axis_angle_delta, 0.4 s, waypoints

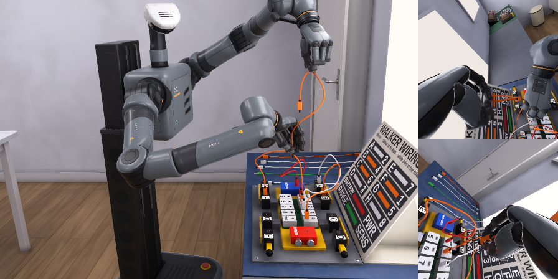R 545 -235 234, 40 20 -89, 22 93 31, 0, tips 15 41 121, 25 61 126, 6 51 124, -13 49 121. L 597 -199 460, 0 0 -100, -52 85 0, 0, tips 17 -39 108, 24 -50 109, 6 -45 63, -14 -42 56. Base. Camera 610 -1358 623, -26 92 -30, 97 26 -5

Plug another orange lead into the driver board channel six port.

right position: -1.4 -2.6 -7.7; rotation: 0.14 0.99 0.00 0.6; thumb: 0.6 2.6 -1.2; index: -0.2 -2.3 -0.9; middle: 0.0 -0.7 -0.4; ring: 0.0 0.0 0.0
left position: 1.0 -2.4 -9.0; rotation: -0.60 -0.78 0.19 0.4; gripper: 0.0; thumb: 0.1 -1.1 -0.6; index: -0.1 1.1 -0.8; middle: 0.0 0.0 0.0; ring: 0.0 0.0 0.0
